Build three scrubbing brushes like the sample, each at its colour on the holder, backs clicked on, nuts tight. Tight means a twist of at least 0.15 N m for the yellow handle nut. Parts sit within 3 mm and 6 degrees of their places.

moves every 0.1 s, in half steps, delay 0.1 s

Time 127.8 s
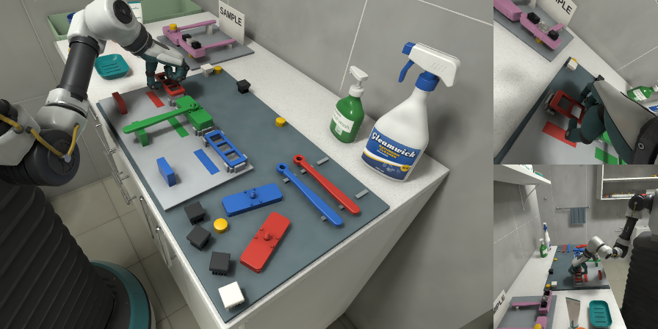C546 R457609427500600499583500556021t517522607i517571607m506545563r490542556l478541551e417593343

R498496499
hold
R498498499
R498506499501498498500
R498512499
R498516499
R498514499
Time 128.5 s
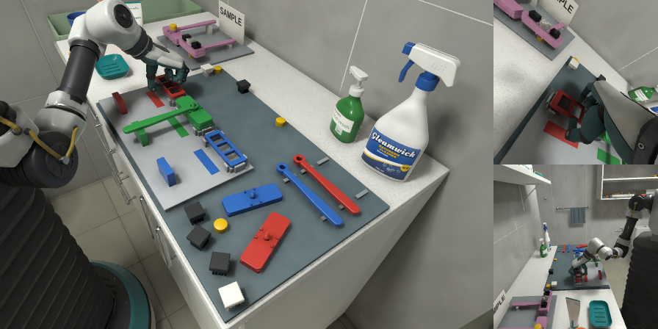C546 R457611427500600500582500557021t517522607i517571607m506545563r490542556l478541551e417593342

R498508499
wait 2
Rt500504499i501496499
Rt500499500i500499500
Rt500498500i500502500
Rt499496500i499504500
Rt499495501i499505500
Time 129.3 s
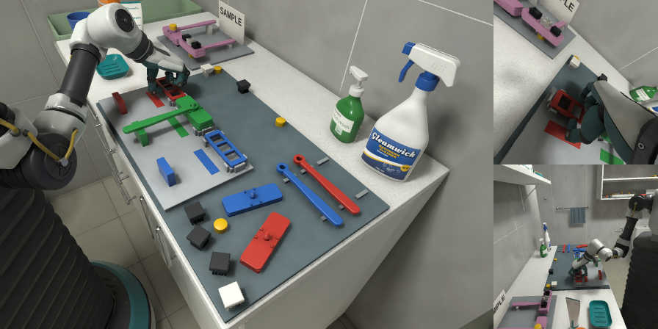C546 R457613427500600500582500557023t517520606i517573607m506545563r490542556l478541551e417593341

hold
Rt500498500m500499505r500500503l500499502
Rm500499506r500499504l500498505
Rm500500507r500500505l500499504
Rm500500506r500500504
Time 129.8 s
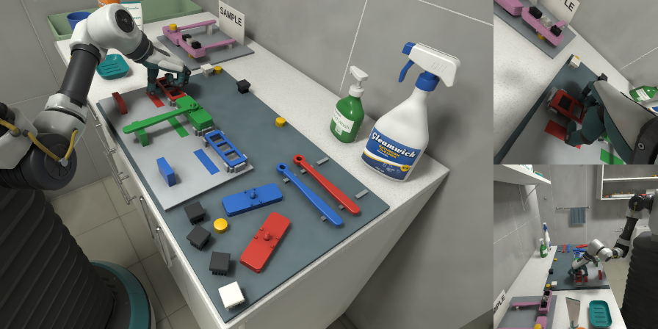C546 R457613427500600500582500557029t516516607i516577607m506544568r490542559l478540554e417594341

Rm500500505r500500504l501499503
Rr500500502
R498492499m500500502r500500502l501499503
R498484499
R497470501r500499501
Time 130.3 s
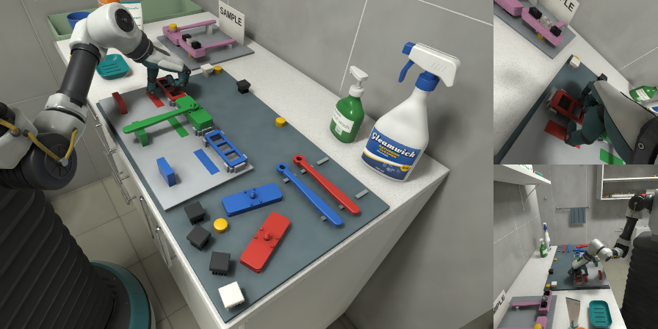C546 R457613427500600500582500557029t516516607i516577607m506544574r490542564l479539558e417593341

R497454501r500499501l500500501
R497452501
R498462499r500499501
R498476499
hold
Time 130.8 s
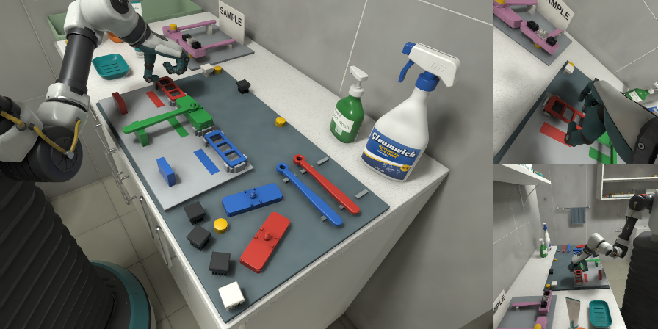C546 R457603427501600500582500557029t516516607i516577607m506544574r490540565l479539560e418593344

hold
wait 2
Rt500499504i500504506m500500505
Rt503492512i501513514m499504522
Rt500482516i503522516m499527543
Rt498475512i505522510m500552545
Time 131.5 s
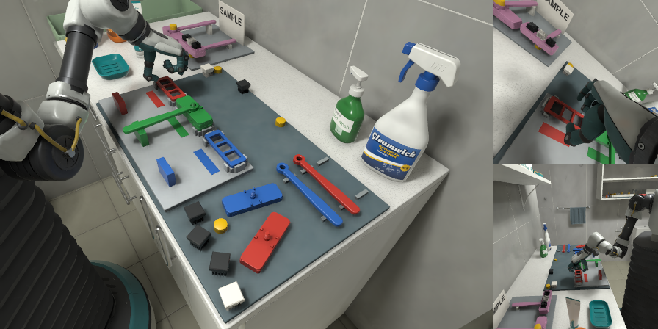C546 R457603427501600500582500557038t518512615i516586618m506544588r490540566l479539560e419592345

Rt499481505i505512504m501556528
Rt499489500i505504501m501537508
Rt499496499i503502500m501518500
hold
hold
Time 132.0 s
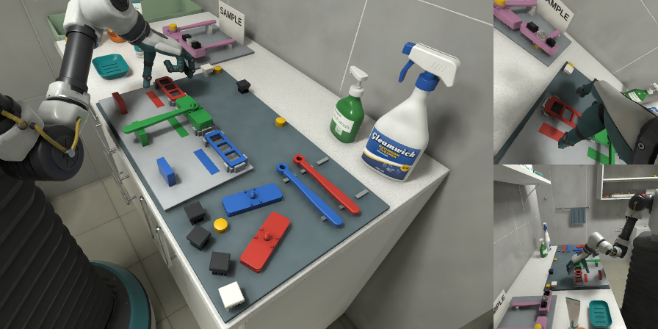C546 R457603427501600500582500557096t516488623i523605625m506604625r490540566l479539560e419592345

hold
R510496503t500510501i500495501m500494500
R520496505t500516501i500489501m500488500
R532496507t500515501i500487501m500488500
R542498510t500512500i501489500m500488500
R556498514t500513500i501489500m500488500
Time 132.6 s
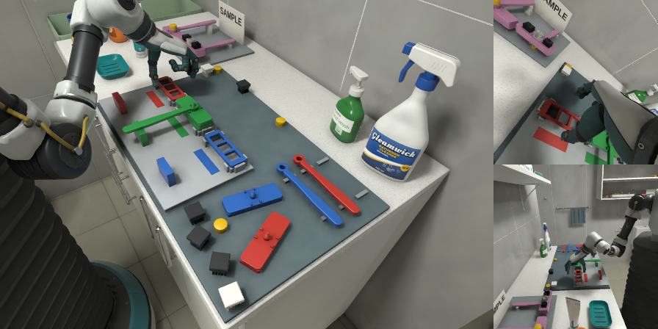C546 R461603428501600500582500557078t515502624i523595626m506596625r490540566l479539560e424591345

R566496515502502501500t500514500i500489500m500488500
R574494516t500513500i500489500m500488500
R581496517t500503500i500489500m500488500
R584496519501502498500t500502500i500495500m500495500
R582496520t500502500i500495500m500495500
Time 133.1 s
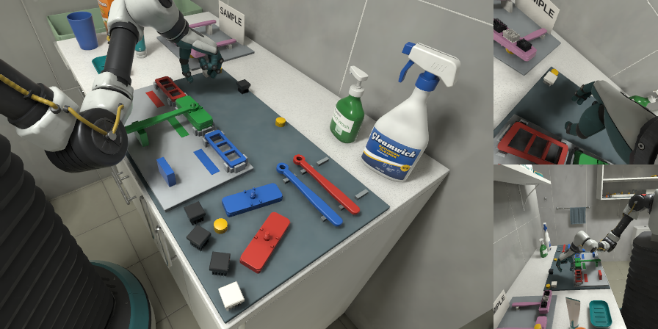C546 R479603432500600500583500556044t515519624i524578626m506578626r490540566l479539560e441584345

R575496519
R570496517t500501500
R561496512501502498500t500506499i500495499m500495499r500500499l500501498
R548498510t500501500i500499500m500499500r500500501l501500500
R534502508m500501500
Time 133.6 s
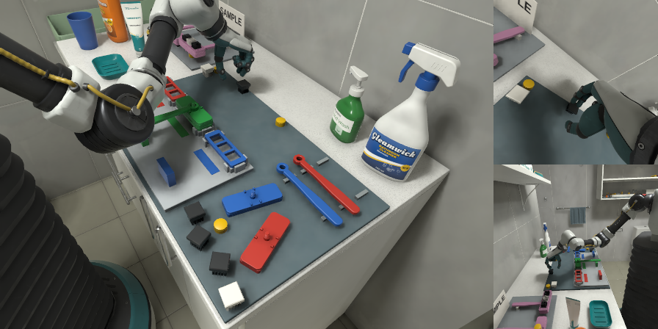C546 R499603437500600500584500555037t515521624i524573626m506572625r490540566l479539559e452576349

R524504505500500500500m500502500r500500501l500500501
R513500502i500501500
hold
R498496499
hold
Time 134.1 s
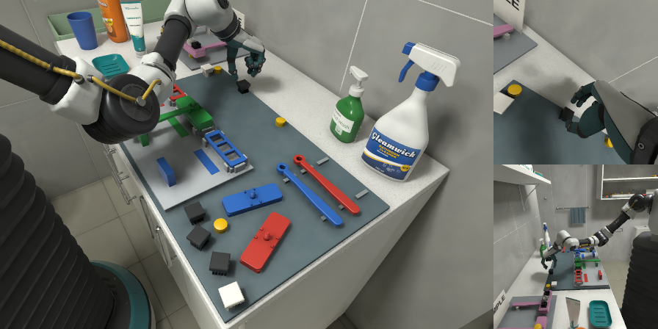C546 R505604438500600500584500555036t515521624i524573626m506573625r490540566l478539560e453574352

hold
R499502497
R499510497500502500500
R499520497
R496526498
R496524498
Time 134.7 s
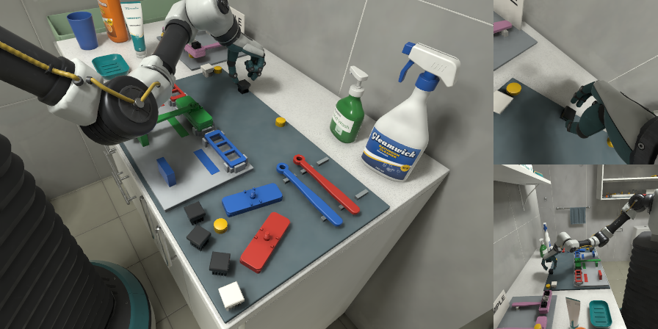C546 R505607438500600500584500554036t515521624i524573626m506573625r490540566l478539560e452575352

R498514499
R498504499
hold
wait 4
R499494497
hold
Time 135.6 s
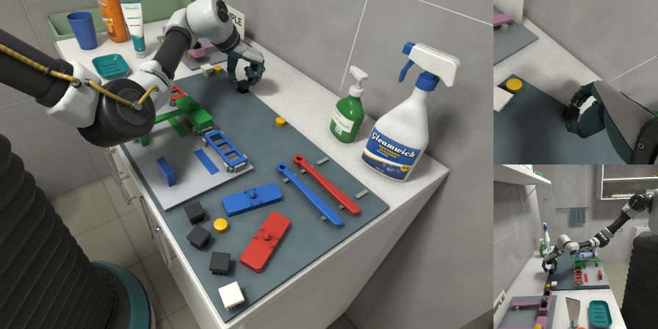C546 R505611438500600500584500554036t515521624i524573626m506573625r490540566l478539560e451576352

hold
hold
Rt500511500i500488500m500489500
Rt501508498i499496499m500497499r500500499
Rt500504500i500496500m500497500
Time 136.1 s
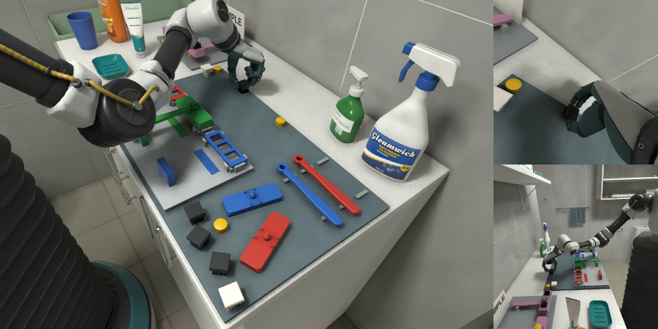C546 R505610438500600500584500554027t515525625i524568626m506568625r490540566l478539560e451576351

Rt500507499i499495499m500497499
Rt501518495i499487497m499489497r500500498l501500498
Rt503530489i498482495m499484494r500500497
Rt504533486i498482494m499484493l501500497
Rt504533487r500500497
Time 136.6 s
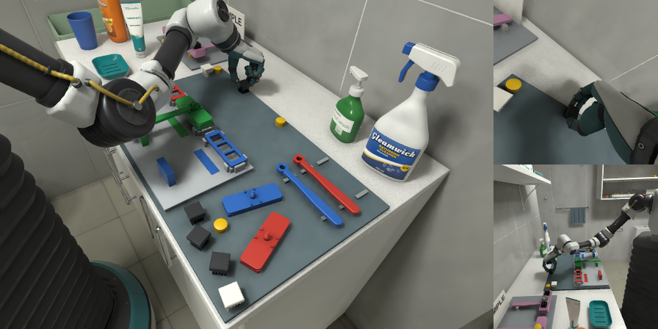C546 R505610438500600500584500554023t515528624i524566626m506566625r490540564l479539558e451576351

Ri497482494r500500497l501500498
Rl500500498
Rr500500497l500500498
hold
Rr500501497l500501498
R494494499
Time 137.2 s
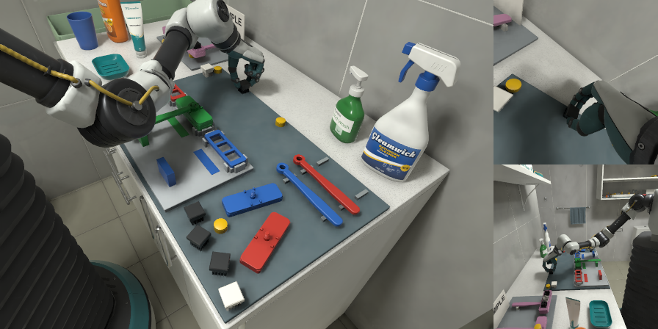C546 R505610438500600500584500554023t515528624i523566626m506566625r490540559l479539554e451576351

R485486499498500499500
R470474498496500500500m500485494r499501499l500501498
R442454496495498502500
R415442496493498501500
R391448495490498502500r500501499l500501499
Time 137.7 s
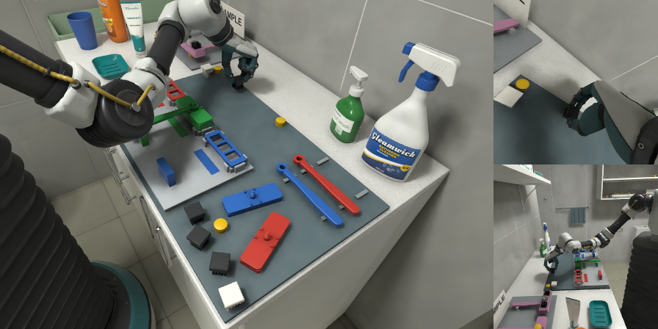C546 R499606437500600498584501554023t515528624i523566626m506566625r490541557l478541552e450577352

R377464495487498503500
R371482495485498504500
R374492494486498502500
R384496496487498503500
R397498496489500504500
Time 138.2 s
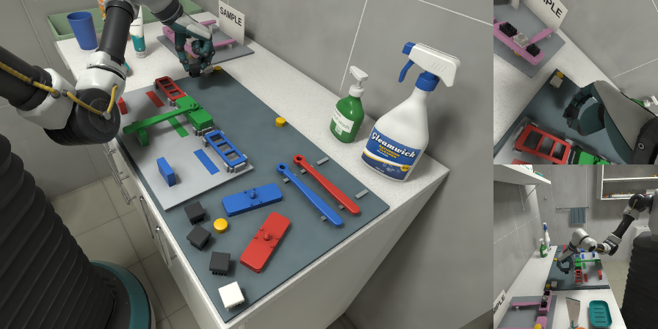C546 R470598436498599488583508555023t515528624i523566626m507566625r490542556l478542551e430585360

R426498497492500503500
R455498496
R479498497497498501500
R492498498
hold
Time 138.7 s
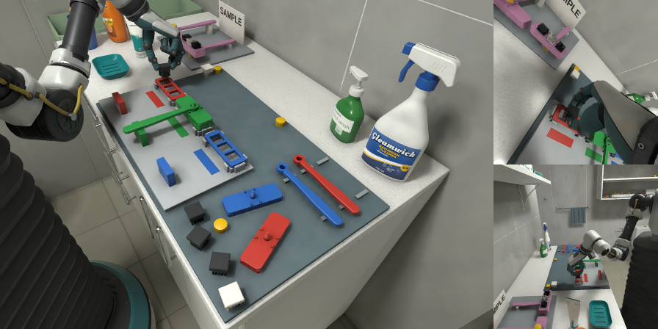C546 R453598435497598482583512555023t515528624i523566626m507566625r490542556l478542551e413587364

hold
hold
R497504496500502500500
R496510494500504500500
R496514494
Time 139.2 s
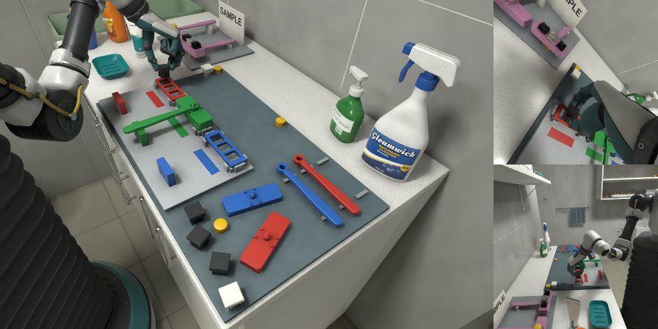C546 R453599435496598482583513554023t515528624i523566626m507566625r490542556l478542551e413587365

R497512496
R499508502
R498504504
R499502502503500499500
R497504496508500497500
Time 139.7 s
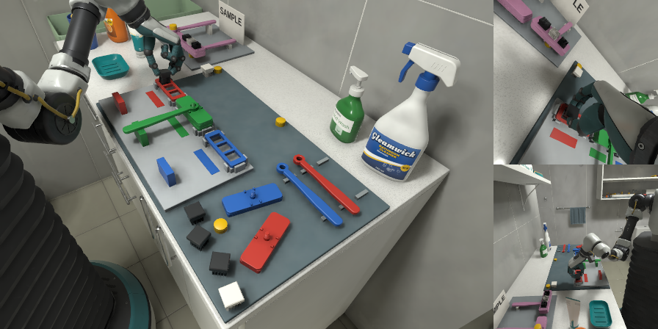C546 R453602435496598482583513554023t515528624i523566626m507566625r490542556l478542551e413588363

R495506491515500496500
R495510487520500496500
R497512487520500496500
R497510492518500495500
R497506496513500497500
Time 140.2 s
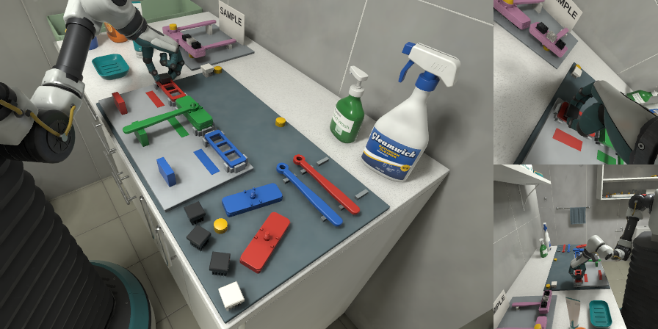C546 R453605434499600496584503555023t515528624i523565626m507566625r490542556l478542551e412591355

R496502498
R498500499502500501500
hold
R498498499
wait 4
R498498499
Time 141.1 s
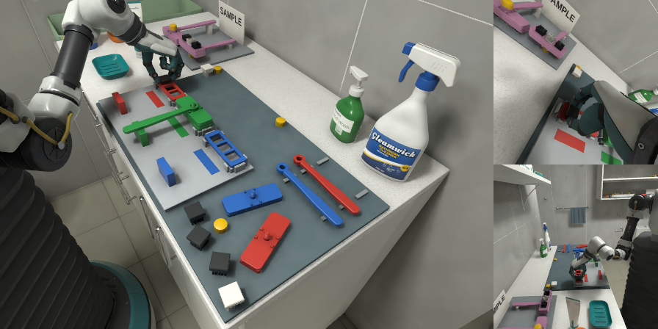C546 R453606434500600500583500555023t515528624i523565626m507566625r490542556l478542551e411592351

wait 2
Rt502517495i499491498m499492498
Rt500499500i500499500m500499500
Rt500498500i500502500m500502500
Rt500496500i500504500m500504500
Rt500494500i500507500m500508500r500499502l500499501
Rm500509501r500497503l501497503
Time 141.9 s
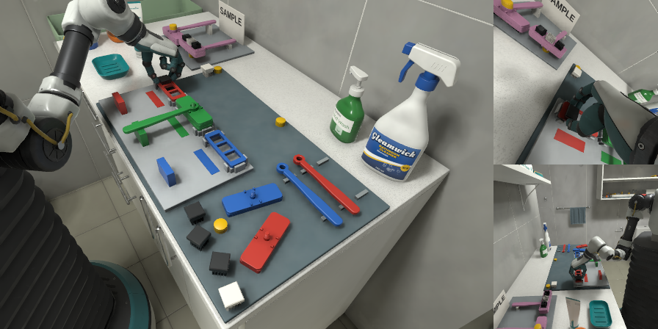C546 R453606434500600500583500555030t515524624i524569626m506568625r490542556l478542551e411592351

Rt500497500m500503501r500499506l500499504
Rr500499504l500499503
Rt500501500m500498500r500500503l501499506
Rr500500502
Rr500500502
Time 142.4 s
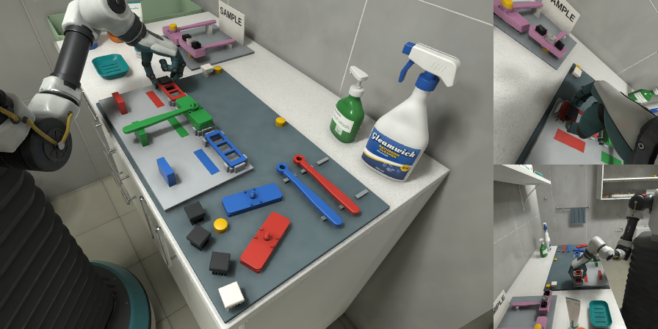C546 R453606434500600500583500555038t515520625i524573626m506573626r490540562l479539557e411592351

Rr500500502
Rr500500502
Rr500500502
R497486501
R497474501500498500500
R502466505501490498500
R511468510500478500500
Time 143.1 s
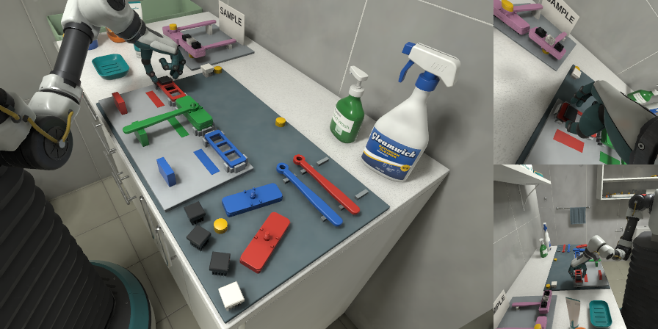C546 R453604434500600500583500555037t515521625i524573626m506573626r490540566l479539559e412592352

R521476521500460500500
R531488528500446500500
R534496535500436500500
R535496537500430500500
R537496538502428501500
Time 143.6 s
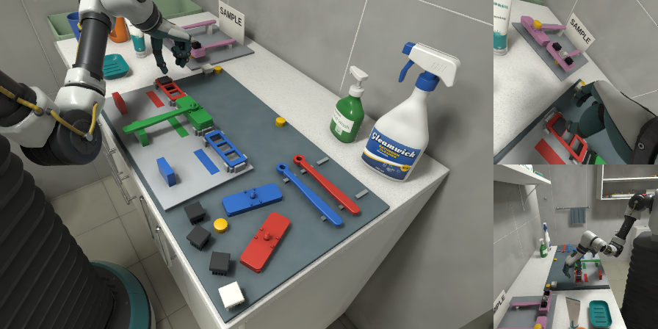C546 R459600440500600499557500582037t515521625i524573626m506573626r490540566l479539559e428588351

R537496538502428501500
R537496538502426501500
R535496537502428501500
R537496538502428501500
R537498538502430501500
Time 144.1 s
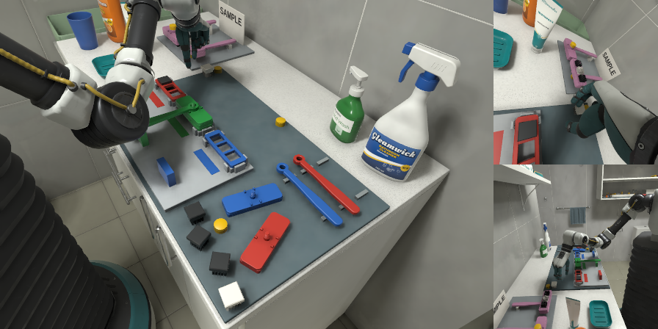C546 R469600450500600499496501600037t515521625i524573626m506573626r490540566l479539559e449576353

R536500536500434500500
R528506529500442500500
R516512521502458501500
R510516512503474499500
R503510504501488498500
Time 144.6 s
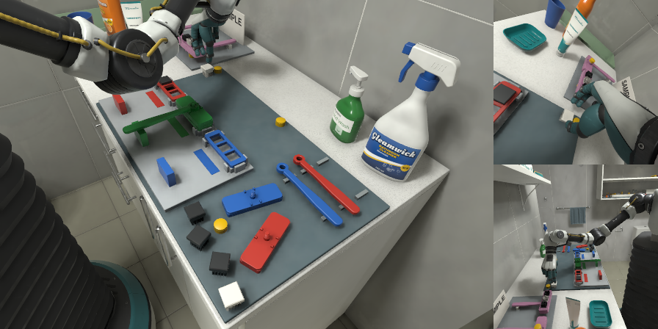C546 R477602458499600499446500584037t515521625i524573626m506573626r490540566l479539559e452563372

R498502499
hold
hold
hold
R500502496
R501508494
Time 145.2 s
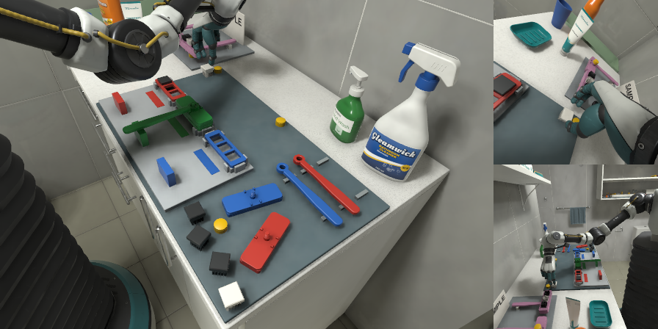C546 R478604459500600500441500581037t515521625i524573626m506573626r490540566l479539559e452561375

R501520494
R497526496503500499500
R496522498
R496514498
R496504498
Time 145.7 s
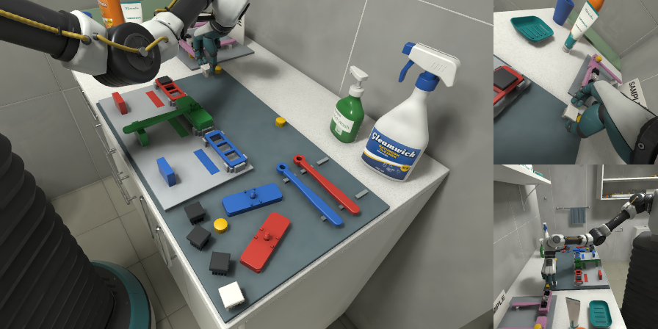C546 R479610458500600500441500581037t515521625i524573626m506573626r490540566l479539559e451563374

hold
hold
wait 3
R497494496
hold
hold
